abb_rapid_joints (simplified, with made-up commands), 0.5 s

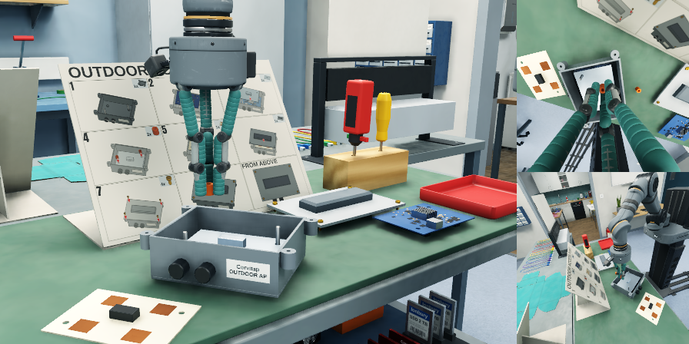R joints -38 7 39 88 -16 61 130, 538 316 121, 1 1 -100, 91 -42 0, 12. Torso joints 801. Camera -75 696 314, 77 -59 -24, -60 -80 1
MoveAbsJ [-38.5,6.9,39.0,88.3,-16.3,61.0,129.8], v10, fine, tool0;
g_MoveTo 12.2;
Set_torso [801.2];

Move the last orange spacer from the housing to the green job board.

MoveAbsJ [-31.5,10.7,41.0,93.4,-13.8,52.8,121.4], v300, fine, tool0;
g_MoveTo 7.4;
